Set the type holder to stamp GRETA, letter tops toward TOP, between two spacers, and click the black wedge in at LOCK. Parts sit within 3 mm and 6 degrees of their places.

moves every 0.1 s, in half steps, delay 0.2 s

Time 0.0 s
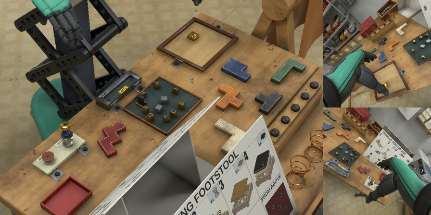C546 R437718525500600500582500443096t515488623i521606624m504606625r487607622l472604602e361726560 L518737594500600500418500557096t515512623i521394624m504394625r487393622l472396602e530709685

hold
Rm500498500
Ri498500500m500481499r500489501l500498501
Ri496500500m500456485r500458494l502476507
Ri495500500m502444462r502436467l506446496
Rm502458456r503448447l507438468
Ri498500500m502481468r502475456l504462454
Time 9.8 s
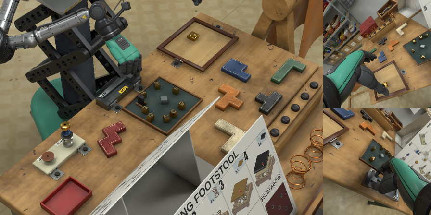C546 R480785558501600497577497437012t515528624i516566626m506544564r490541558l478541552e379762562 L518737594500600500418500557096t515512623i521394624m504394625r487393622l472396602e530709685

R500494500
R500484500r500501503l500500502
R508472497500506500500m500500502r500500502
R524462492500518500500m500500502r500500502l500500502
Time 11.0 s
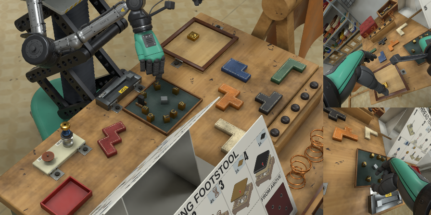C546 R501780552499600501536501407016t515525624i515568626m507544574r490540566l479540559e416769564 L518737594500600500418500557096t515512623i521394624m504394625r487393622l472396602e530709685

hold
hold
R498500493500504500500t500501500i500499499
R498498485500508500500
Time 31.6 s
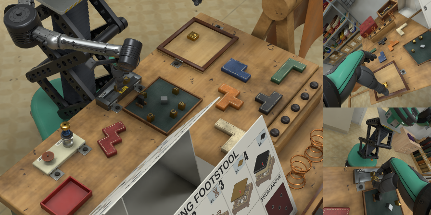C546 R471777538500600499457501590004t515534624i516561625m507545563r490543556l478542551e409727548 L518737594500600500418500557096t515512623i521394624m504394625r487393622l472396602e530709685

R481510512501440501500e507466501
R488516508500462500500e501482501
R493518504499480501500e501494501
R499512501e501498501
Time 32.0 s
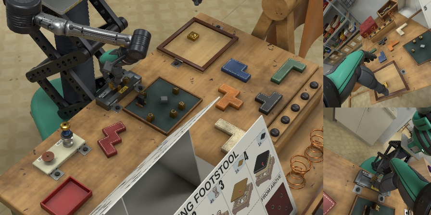C546 R466779541500600500419500558004t515534624i516561625m507545563r490543556l478542551e410719548 L518737594500600500418500557096t515512623i521394624m504394625r487393622l472396602e530710685

hold
R500500500500500500500
hold
hold
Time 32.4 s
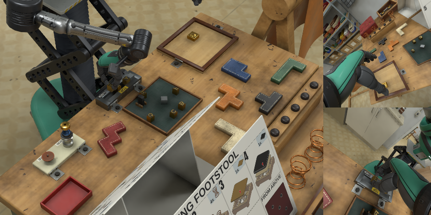C546 R466781541500600500417500556004t515534624i516561625m507545563r490543556l478542551e411719548 L518737594500600500418500557096t515512623i521394624m504394625r487393622l472396602e530709685

R507508504503504500500
R513514507504506501500
R512514505503504503500
R506510503
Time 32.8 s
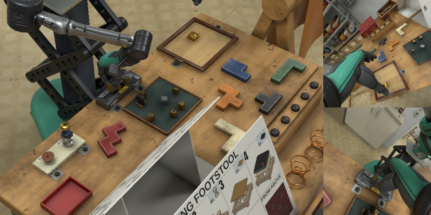C546 R468782542499600502418498558004t515534624i516561625m507545563r490543556l478542551e412720548 L518737594500600500418500557096t515512623i521394624m504394625r487393622l472396602e530709685

R501508501
R502506504
R506504508
R509502514
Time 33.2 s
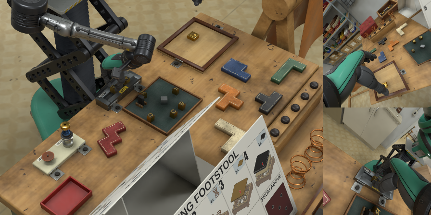C546 R468784542498600502418498558004t515534624i516561625m507545563r490543556l478542551e414721548 L518737594500600500418500557096t515512623i521394624m504394625r487393622l472396602e530709685

R513500518
R516498521
R515498519
R512498517
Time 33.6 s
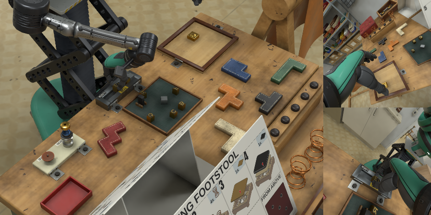C546 R471784545498600502418498558004t515534624i516561625m507545563r490543556l478542551e415721548 L518737594500600500418500557096t515512623i521394624m504394625r487393622l472396602e530709685

R509500514
R506500508
hold
hold
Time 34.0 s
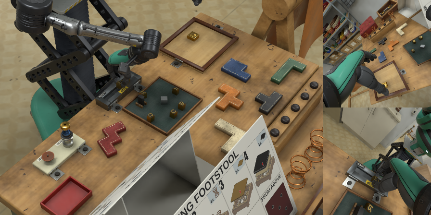C546 R473784548498600502418498558004t515534624i516561625m507545563r490543556l478542551e417721549 L518737594500600500418500557096t515512623i521394624m504394625r487393622l472396602e530709685

R500502500t501510497i501491497
R500504500t500503499i500497499
Rt500499500i500501500
Ri500501500
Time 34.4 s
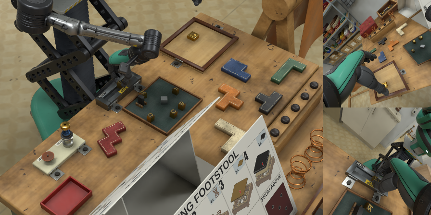C546 R473785548499600502418498558004t515534624i515562625m507545563r490543556l478542551e417722549 L518737594500600500418500557096t515512623i521394624m504394625r487393622l472396602e530709685

Rt500498500i500502500
R499496501t500498500i500502500
R499486501t500493500i500505500m500500502r500499501l500499501
R503472500500506500500m500499506r500499502
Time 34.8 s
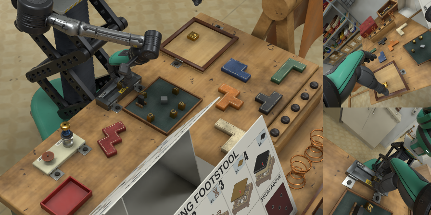C546 R473785548499600502418498558008t515532624i515564625m507545563r490543556l478542551e417722549 L518737594500600500418500557096t515512623i521394624m504394625r487393622l472396602e530709685

R511464497501530501500i500502500r500498506l500498505e499484501
R518464492501556501500i500501500m499500506r500499504l501499504
R525476491500576500500m499500506r500497505l501498504
R526488489499586501500r500498503l501500504
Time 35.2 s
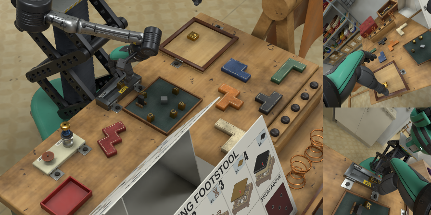C546 R475779547499600502431497572015t515526624i515568625m507544569r490541560l478540555e417719549 L518737594500600500418500557096t515512623i521394624m504394625r487393622l472396602e530709685

R528494488499592501500m500500502r500499503l500500504e473504494
R531494488500594500500m500500501r500500502e462498494
R531496488500594500500m500500501e456496494
R529496489500592500500r500501501
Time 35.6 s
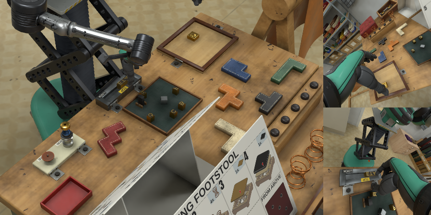C546 R482777545499600502495498600016t515525624i515569625m506543573r490539564l478539559e412720548 L518737594500600500418500557096t515512623i521394624m504394625r487393622l472396602e530710685

R528498491497592500500r500501501
R528500491497592500500r500501501
R528500491499584499500
R524502492499574499500r500500501
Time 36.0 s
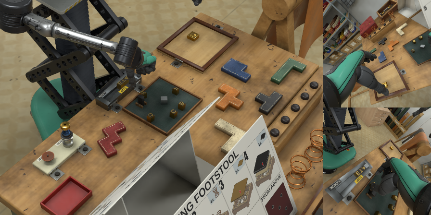C546 R487777543499600501549500587016t515525624i515569625m506543574r490540565l478539560e401720547 L518737594500600500418500557096t515512623i521394624m504394625r487393622l472396602e530709685

R517510497499550499500e468494503
R510516498499528499500
R504512498499512499500
hold
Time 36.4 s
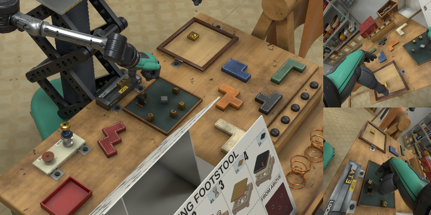C546 R491779542499600501578500562016t515525624i515569625m506543574r490540566l478539560e395720548 L518737594500600500418500557096t515512623i521394624m504394625r487393622l472396602e530710685

hold
hold
hold
R499518499
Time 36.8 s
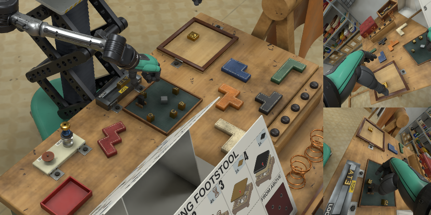C546 R491779541500600500579500561016t515525624i515569625m506543574r490540566l478539560e395720548 L518737594500600500418500557096t515512623i521394624m504394625r487393622l472396602e530710685

R497536497497498500500
R496542499
R499532499
R499522501
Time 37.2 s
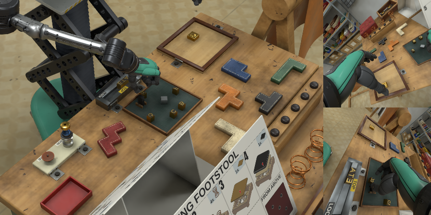C546 R490785541500600499578501562016t515525624i515569625m506543574r490540566l478539560e395721548 L518737594500600500418500557096t515512623i521394624m504394625r487393622l472396602e530710685

R501512501
hold
hold
hold
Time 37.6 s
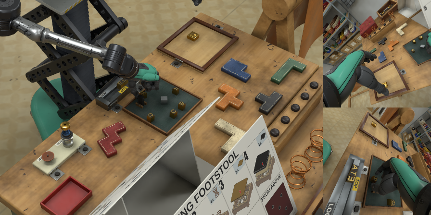C546 R490788541500600499578501562016t515525624i515569625m506543574r490540566l478539560e395722547 L518737594500600500418500557096t515512623i521394624m504394625r487393622l472396602e530710685

Rt501504500i500496500
Ri500490500
Rt500504500
Rt500504500i500496500
Ri500498500
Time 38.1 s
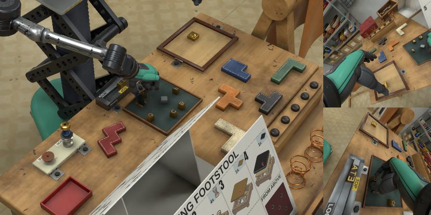C546 R490788541500600499578501562008t515529624i516560625m506543574r490540566l478539560e395722547 L518737594500600500418500557096t515512623i521394624m504394625r487393622l472396602e530710685

Rt500499500
Rt500504499i501493498m500500499r500500499l501500499
Rt501509497i502488496m500500497r500500497l501500497
Rt501514496i502487495
Rm500500497r500500497
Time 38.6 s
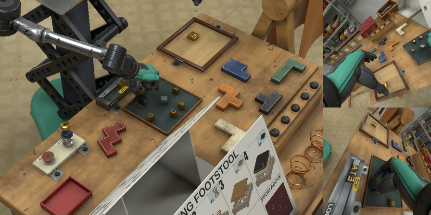C546 R490788541500600499578501562006t515530624i516558625m506544573r490540565l479539558e395722547 L518737594500600500418500557096t515512623i521394624m504394625r487393622l472396602e530710685

R499492501i502488496m500500497r500500497l500500498
R499482501m500500497l500500498
R496462502500492500500t502514496m500500497r500500497l500500498
R490444502500476500500m500500497r500500497l501501498
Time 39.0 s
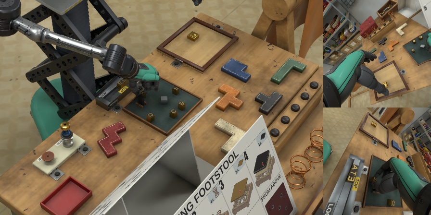C546 R490787541500600499578501562005t515531624i516558625m506544570r490540562l479539556e395722547 L518737594500600500418500557096t515512623i521394624m504394625r487393622l472396602e530710685

R482444502500454500500
R475464504500432500500m500500497r500501497l500501498e534488499
R468486505501418501500e548494498
R466494504501412501500t501513496m500500497l500501498e555496499
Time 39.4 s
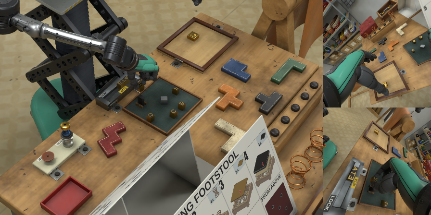C546 R488778542500600499563501578005t515531624i516558625m506544567r491540559l479540553e398720547 L518737594500600500418500557096t515512623i521394624m504394625r487393622l472396602e530710685

R465498506501410501500e550496502
R466498507500410500500m500501498r499501499l500501499
R465500506499412501500
R465502506499412501500
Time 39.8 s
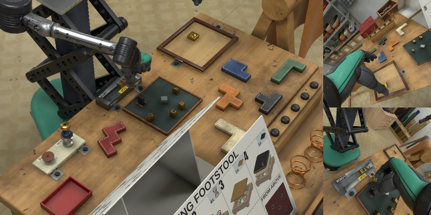C546 R480776543501600500499500600005t515531624i516558625m507544563r491541557l479541551e407719547 L518737594500600500418500557096t515512623i521394624m504394625r487393622l472396602e530710685

R465502506499412501500r500502499e527494503
R466504507499416501500e520492502
R470506505500426503500e511492502
R476514505500438503500
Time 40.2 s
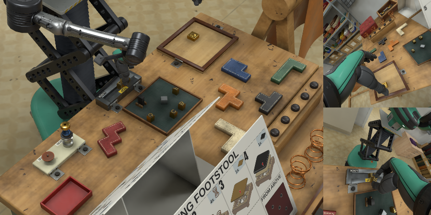C546 R473777544501600500443501582005t515531624i516558625m507545563r490543556l478542551e412719548 L518737594500600500418500557096t515512623i521394624m504394625r487393622l472396602e530709685

R483520503499458501500
R492522500500480500500
R497518500500494500500
hold
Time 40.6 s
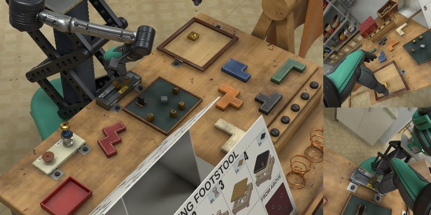C546 R470779544500600500421501561005t515531624i516558625m507545563r490543556l478542551e412719548 L518737594500600500418500557096t515512623i521394624m504394625r487393622l472396602e530710685

hold
hold
R502502504503504503500
R502506507504506504500
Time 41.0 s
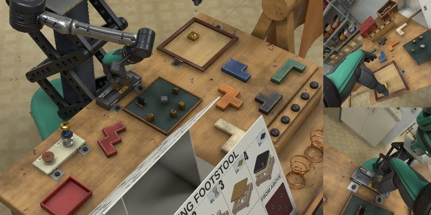C546 R470781544500600500420500560005t515531624i516558625m507545563r490543556l478542551e412720548 L518737594500600500418500557096t515512623i521394624m504394625r487393622l472396602e530710685

R502510507
R502508504
R500508503500502500500
R500506503
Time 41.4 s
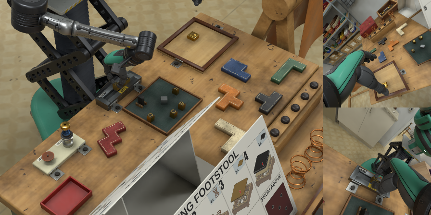C546 R470783545498600502422498562005t515531624i516558625m507545563r490543556l478542551e414720548 L518737594500600500418500557096t515512623i521394624m504394625r487393622l472396602e530710685

R500504503
R503500503
hold
hold
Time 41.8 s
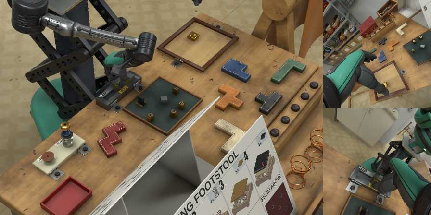C546 R470784546498600502422498563005t515531624i516558625m507545563r490543556l478542551e414721548 L518737594500600500418500557096t515512623i521394624m504394625r487393622l472396602e530710685

R499500501
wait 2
R500498500
Rt502510497i502491497
R500502500t501503499i501497499
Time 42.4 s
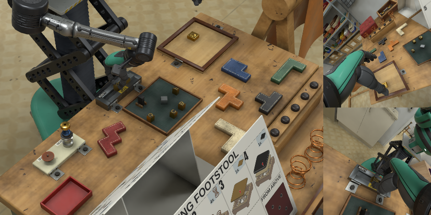C546 R470784546498600502422498563005t515531624i516558625m507545563r490543556l478542551e414721548 L518737594500600500418500557096t515512623i521394624m504394625r487393622l472396602e530710685

R500506500t500499500i500501500
Ri499501500
Rt499498500i499502500
Rt500498500
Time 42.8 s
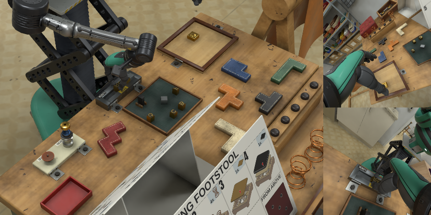C546 R470785546498600502422498563008t515530624i516560625m507545563r490543556l478542551e414721548 L518737594500600500418500557096t515512623i521394624m504394625r487393622l472396602e530710685

R499498501t500495500i500507500m500500502r500499501l500499501
R499488501r500499502l500500503
R501476499500504500500t500498500m500499507r500499505l501498505
R512466487500522500500i499503500m500499504r500499504l500499503
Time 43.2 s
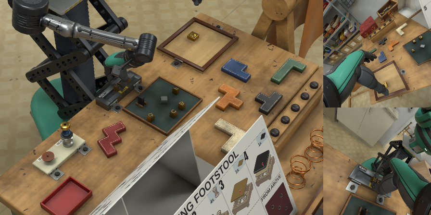C546 R470784546499600502422498563016t515525624i516566625m507545565r490542557l478541553e414721548 L518737594500600500418500557096t515512623i521394624m504394625r487393622l472396602e530710685

R525464474499544501500m500499507r500499506l501498505e513488504
R537474460499564501500m500500505r500499505e523492505
R544486453499578501500m500500505r500499505l501499503e526500505
R546496450500584500500r500500502l500500502
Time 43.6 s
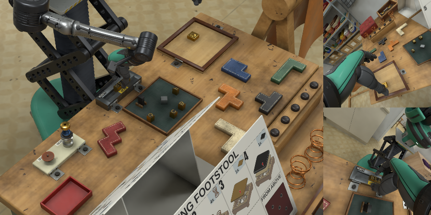C546 R475778541498600501442498581016t515525624i515569625m507543571r490541563l479539558e416719549 L518737594500600500418500557096t515512623i521394624m504394625r487393622l472396602e530709685

R546498447499586499500r500500501l500500501
R546500447497586500500
R546500447497586500500
R546500450497584500500e499502501
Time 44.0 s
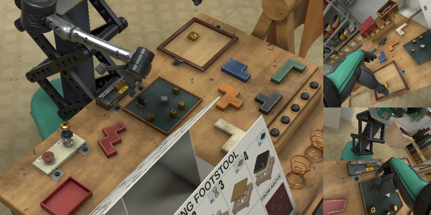C546 R484777531499600502498498600016t515525624i515569625m507544574r490540566l479539560e420722550 L518737594500600500418500557096t515512623i521394624m504394625r487393622l472396602e530709685

R546502450496582499500e490500499
R542504455497576497500e488498495
R535506462497564497500
R522512474499544499500
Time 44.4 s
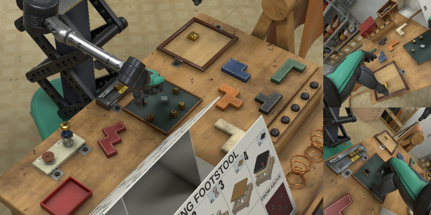C546 R493778521499600501552500586016t515525624i515569625m507544574r490540566l479539560e421722550 L518737594500600500418500557096t515512623i521394624m504394625r487393622l472396602e530710685

R512518487499524499500
hold
R501506499
hold
